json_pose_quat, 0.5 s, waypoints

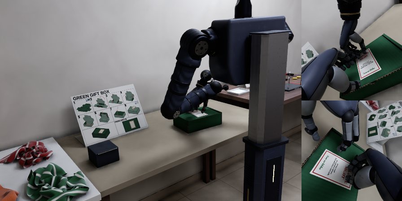R 497 -6 100, 0 -4 -100, -1 100 -4, 15, tips 15 34 124, 21 66 127, 3 63 127, -13 60 121, -28 62 109. L 400 16 132, 28 4 -96, -95 -12 -28, 44, tips 15 -17 125, 21 -77 125, 4 -77 126, -12 -75 121, -27 -79 110. Base. Camera -950 813 658, 90 -33 -28, -36 -93 -7
{"right": {"position": [0.497, -0.006, 0.100], "rotation": [0.000, -0.003, 1.000, -0.018], "gripper": 0.015, "thumb": [0.015, 0.034, 0.124], "index": [0.021, 0.066, 0.127], "middle": [0.003, 0.063, 0.127], "ring": [-0.013, 0.060, 0.121], "little": [-0.028, 0.062, 0.109]}, "left": {"position": [0.400, 0.016, 0.132], "rotation": [0.106, -0.744, 0.653, -0.094], "gripper": 0.044, "thumb": [0.015, -0.017, 0.125], "index": [0.021, -0.077, 0.125], "middle": [0.004, -0.077, 0.126], "ring": [-0.012, -0.075, 0.121], "little": [-0.027, -0.079, 0.110]}, "base": [0.000, 0.000, 0.000]}

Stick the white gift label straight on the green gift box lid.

{"right": {"position": [0.459, -0.010, 0.092], "rotation": [0.000, -0.003, 1.000, -0.019], "gripper": 0.010, "index": [0.021, 0.059, 0.126], "middle": [0.004, 0.060, 0.125]}, "left": {"position": [0.409, 0.116, 0.171], "rotation": [0.163, -0.779, 0.590, -0.132], "gripper": 0.059, "thumb": [0.015, -0.009, 0.124], "index": [0.021, -0.084, 0.125], "middle": [0.004, -0.084, 0.126], "ring": [-0.012, -0.085, 0.121], "little": [-0.027, -0.087, 0.110]}, "base": [0.000, 0.000, -0.001]}
